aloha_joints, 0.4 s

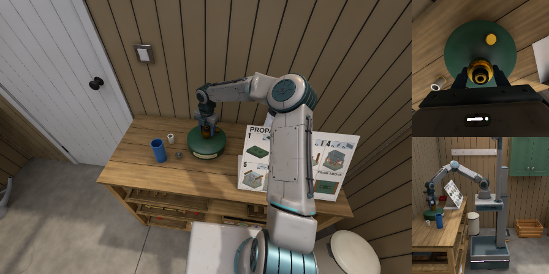R joints 9 56 51 86 -48 61 -100, 603 213 913, 1 -1 -100, -45 -89 0, 56. Torso joints 543. Base. Head 6 49. Camera 2 158 1552, 66 6 -75, 10 -100 0
[0.160, 0.978, 0.886, 1.509, -0.837, 1.061, -1.741, 0.51, 0.543, 0.000, 0.000, 0.000, 0.099, 0.849]

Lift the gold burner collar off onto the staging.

[0.185, 0.931, 0.944, 1.496, -0.810, 1.134, -1.745, 0.43, 0.544, 0.000, 0.000, 0.000, 0.098, 0.849]
